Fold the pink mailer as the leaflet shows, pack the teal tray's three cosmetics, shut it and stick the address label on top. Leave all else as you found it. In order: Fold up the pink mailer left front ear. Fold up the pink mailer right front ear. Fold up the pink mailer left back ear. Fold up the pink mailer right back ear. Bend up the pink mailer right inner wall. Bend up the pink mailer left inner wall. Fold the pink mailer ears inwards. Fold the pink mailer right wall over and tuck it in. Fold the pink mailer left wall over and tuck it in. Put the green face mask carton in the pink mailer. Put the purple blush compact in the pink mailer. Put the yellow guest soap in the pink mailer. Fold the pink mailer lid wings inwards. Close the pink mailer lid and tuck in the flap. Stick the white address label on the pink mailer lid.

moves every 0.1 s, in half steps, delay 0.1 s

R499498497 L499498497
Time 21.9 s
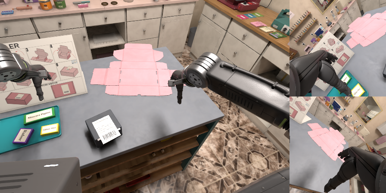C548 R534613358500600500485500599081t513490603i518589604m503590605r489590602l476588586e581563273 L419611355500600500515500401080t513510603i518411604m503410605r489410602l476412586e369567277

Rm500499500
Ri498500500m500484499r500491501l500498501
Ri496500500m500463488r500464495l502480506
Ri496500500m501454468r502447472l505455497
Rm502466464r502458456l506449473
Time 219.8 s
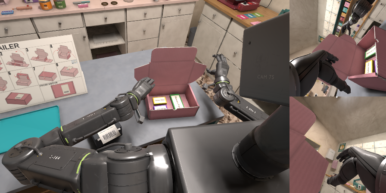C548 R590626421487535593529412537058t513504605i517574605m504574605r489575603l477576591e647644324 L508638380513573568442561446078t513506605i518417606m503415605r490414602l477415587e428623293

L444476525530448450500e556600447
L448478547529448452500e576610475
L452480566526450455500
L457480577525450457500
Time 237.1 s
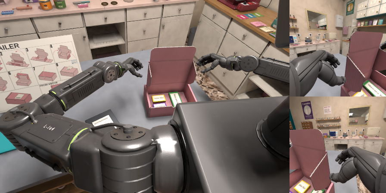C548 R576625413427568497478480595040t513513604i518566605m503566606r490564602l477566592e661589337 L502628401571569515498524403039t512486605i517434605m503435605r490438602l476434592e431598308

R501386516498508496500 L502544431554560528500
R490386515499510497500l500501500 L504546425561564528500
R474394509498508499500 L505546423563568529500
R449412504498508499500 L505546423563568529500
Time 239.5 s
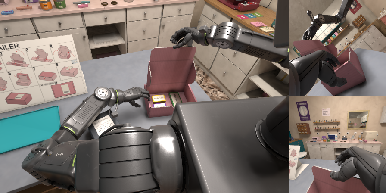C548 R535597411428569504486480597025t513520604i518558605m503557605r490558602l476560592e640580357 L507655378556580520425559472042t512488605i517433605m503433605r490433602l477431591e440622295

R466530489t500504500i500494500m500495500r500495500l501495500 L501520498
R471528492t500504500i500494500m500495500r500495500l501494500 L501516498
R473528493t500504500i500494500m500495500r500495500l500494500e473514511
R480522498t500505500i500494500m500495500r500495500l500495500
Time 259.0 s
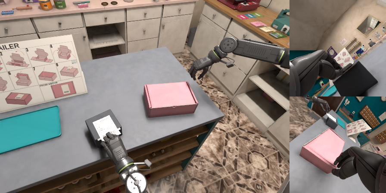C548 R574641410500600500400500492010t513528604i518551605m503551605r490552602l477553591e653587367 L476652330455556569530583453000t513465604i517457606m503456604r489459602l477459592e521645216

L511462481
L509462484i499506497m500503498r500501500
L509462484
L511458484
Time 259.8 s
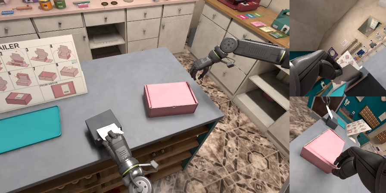C548 R574641409500600500400500492010t513528604i518551605m503551605r490552602l477553591e653587367 L480639325455556569531583453000t512465604i517458605m503455604r490461602l477459592e513640208

L523452492500502500500
L533456508500504500500t503487495i500505497m501504498r500501500
L543460525500508500500
L557464547500510500500
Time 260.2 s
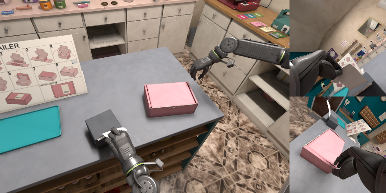C548 R574641409500600500400500492010t513528604i518551605m503551605r490552602l477553591e653587367 L484632324456556570530583453000t512465604i517458605m503455604r490461602l477459592e508637207

L566470563500514500500
L574476576503516499500e500518580
L580482582503516499500
L583488587500518500500
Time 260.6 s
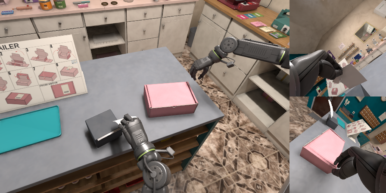C548 R574641409500600500400500492010t513528604i518551605m503551605r490552602l477553591e653587367 L495627335460556573527583451000t512465604i517458605m504455604r490462602l477459592e508639217

L588494590500518500500
L592500593500520500500e525512598
L592502595500520500500e531508597
L592504595500520500500e532504598
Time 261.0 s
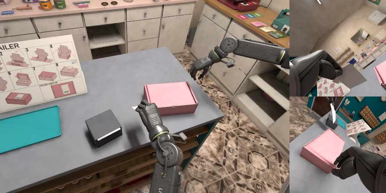C548 R574641409500600500400500492010t513528604i518551605m503551605r490552602l477553591e653587367 L509627350468556576522583448000t512465604i517458605m504455604r490462602l477459592e511642232

L594506596500518500500e536500595
L594506596501520498500
L594506596501520498500
L594506596500520500500t504488495i500505497r500499500
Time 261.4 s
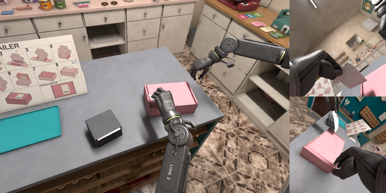C548 R574641409500600500400500492010t513528604i518551605m503551605r490552602l477553591e653587367 L524628367476556579516583447000t512465604i517458605m504455604r490462602l477459592e517643247

L595506595500520500500
L595506595500520500500e539470595
L589504589501518498500e520458594
L563502563e504462571
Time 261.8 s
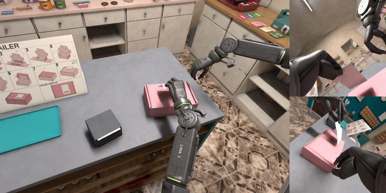C548 R574641409500600500400500492010t513528604i518551605m503551605r490552602l477553591e653587367 L540629383484556581510583445000t513465604i517458605m504455604r490461602l477459592e525640262

L533502533500508500500e499476540
hold
L503500499
hold
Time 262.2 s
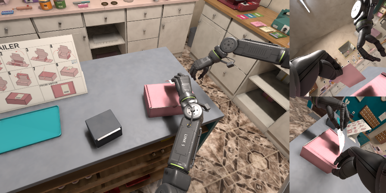C548 R574641409500600500400500492010t513528604i518551605m503551605r490552602l477553591e653587367 L546629390488556582508583445000t513465604i517458605m504455604r490461602l477459592e526636271

hold
R493502495 L496508495500500493500
R486504495 L494518491502502487500e498504492
R480506494 L491524489503502482500e494506488
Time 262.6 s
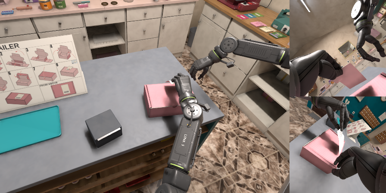C548 R573641409500600500400500492010t513528604i518551605m503551605r490552602l477553591e653587367 L546630390489556582509583445000t513465604i517458605m504455604r490461602l477459592e526636271

R478506492 L490526486503502482500e494504488
R478506492 L492526487502500487500e494504491
R478506492 L495524489501500491500e495502494
R478506492 L497524493e494500498
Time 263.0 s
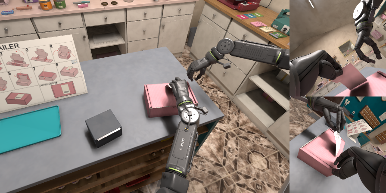C548 R570643409500600500400500492010t513528604i518551605m503551605r490552602l477553591e651588368 L545634388495556583516582446000t513465604i517458605m504456604r490461602l477459592e525637268

R477506494 L499524494e496500499
R476506493 L501526491e501502496
R476506493 L502528487e504506491
R477506491 L501530484
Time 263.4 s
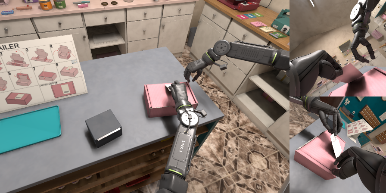C548 R566644408500600500400500492010t513528604i518551605m503551605r490552602l477553591e648589368 L545639387495556583517582446000t513465604i517458605m504456604r490461602l477459592e524637268

R478506492 L501530481
R477506491 L502532480
R474508492 L502532480
R470508491 L502530480
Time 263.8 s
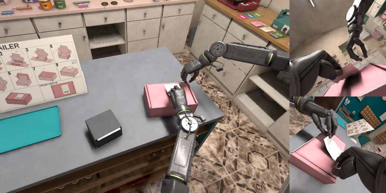C548 R562645407500600500400500492010t513528604i518551605m503551605r490552602l477553591e645590369 L545644385495556583517582446000t514465604i517458605m504456604r490461602l477459592e525639265

R461510490 L504530481t501488495i500505497r500501499
R454512490 L501520484
R448514488
R448516488
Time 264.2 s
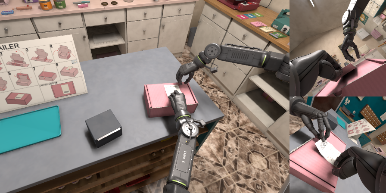C548 R556648406500600500400500492010t513528604i518551605m503551605r490552602l477553591e641591370 L546648382495556583517582446000t513466604i517458605m504456604r489461602l477459592e527641262

R452516489
R464516489
R477516494
R489516495
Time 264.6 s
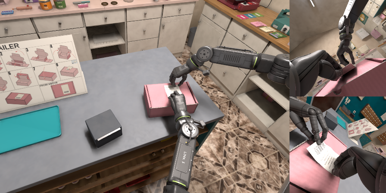C548 R549651405500600500400500492010t513528604i518551605m503551605r490552602l477553591e634593370 L546649382495556583517582446000t514466604i517458605m504456603r489460602l477459592e527641262

R495516497
hold
hold
Rt500504499i500499500 Li500504498r501502499
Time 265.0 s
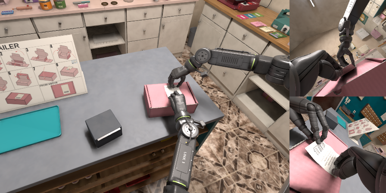C548 R548652405500600500400500492010t513528604i518550605m503550605r490552602l477553591e632594370 L546649382495556583517582446000t513466604i517458605m504456603r489460602l477459592e527641262

Rt501510497i500496498m500498499
Rt502516495i500492498m500497499
Rm500497499
R502504497
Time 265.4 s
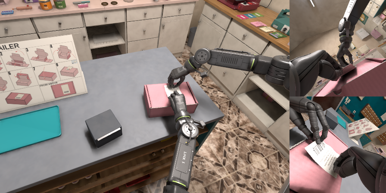C548 R547653405500600500400500492000t514538601i518546604m503548603r490552602l477553591e632595370 L546649382495556583517582446000t514466604i518458605m504456603r490461601l477459592e527641262

Rt499489504i500506502m500504502
Rm500504502 L498498499
Ri500507502
Ri500507501m500503501
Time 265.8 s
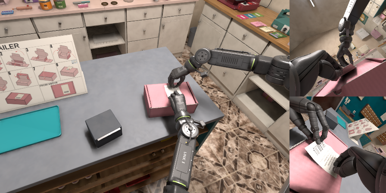C548 R548652405500600500400500492002t513533603i518548605m503549604r490552602l477553591e632595370 L546649382495556583517582446000t513466604i518458605m504456603r490461601l477459592e527641262

Rt500493501i500507501m500503501
Rt500492501
Rt500491501
Ri500504502m500503502
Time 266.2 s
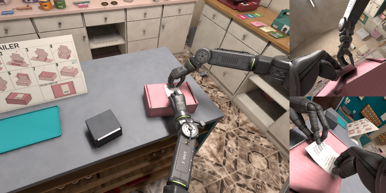C548 R548652405500600500400500492008t513530604i518551605m503550604r490552602l477553591e632595370 L546649382495556583517582446000t513466604i518458605m504456603r490461601l477459592e527641262

Rt499494502 Lt500494498i500502499m500501499r500501500
Lt501500500i500499500m500501500r500499500
Rm500503501 Lt500501500m500499500l500499500
Lt500501500i500498501m500498500r500498500l500498500
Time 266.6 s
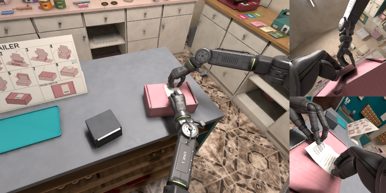C548 R548652405500600500400500492012t513526605i517551606m503550605r490552602l477553591e632594370 L546649382495556583517582446000t514468604i518458605m504456604r490460602l477459592e527641262

Lt500501500i500497501m500497500r500497500l500497500
Rt499498500 Lt500502499i500495501m500496500r500497500l500496500
Lt500506500i500489501m500494501r500492500l500491500
Rt499499500i500503500 Lt499507500i500488501m500496501r500491500
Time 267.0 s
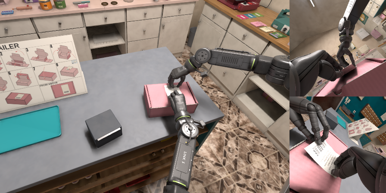C548 R548652405500600500400500492013t513526605i517551606m504551605r490552602l477553591e632594370 L546649382495556583517582446003t514470604i518456606m504452603r490457601l477455591e527641262

Lt499507500i500492499m500497501r500492501l500493500
Lt499505500m500499501
Rt499500500i500501500 Li500499498
hold
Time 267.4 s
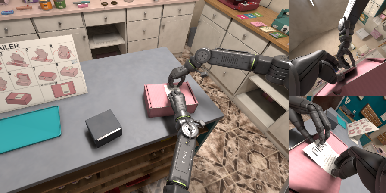C548 R548652405500600500400500492014t513526605i517553606m504551605r490552602l477553591e632594370 L546649382495556583517582446016t513477604i517448606m504448605r490448602l477446592e527641262

Rt499501500m499501501
Ri500499500 Lt500498500
Rt499502500 L501502496t500496500
Rm500501501 L501508488t500496500
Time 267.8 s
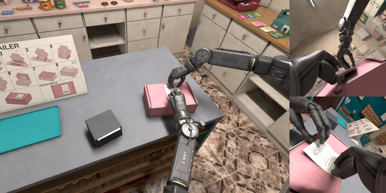C548 R548652405500600500400500492013t512526605i517553605m503551605r490552602l477553591e632594370 L546649382495556583517582446016t512477604i517448606m504448605r490448602l477446592e527641262

Ri500498500 L502510480
Rt499503500 L503508471
L503504461
Rt499503499 L501496450
